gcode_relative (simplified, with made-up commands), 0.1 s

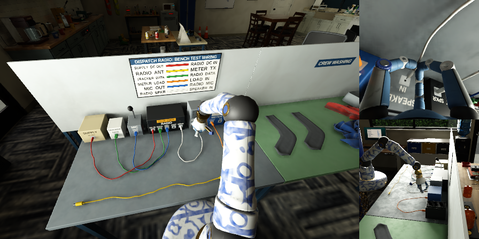R 636 -91 27, 23 0 -97, 0 100 1, 2, tips 0 -14 133, 2 2 133, -9 6 132. Base. Head -10 42. Camera 22 137 721, 73 -13 -67, -17 -99 0

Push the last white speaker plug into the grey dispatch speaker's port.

G91 G1 X0.3 Y0.4 Z0.4 A-0.1 B0.2 C0.2 S0.0
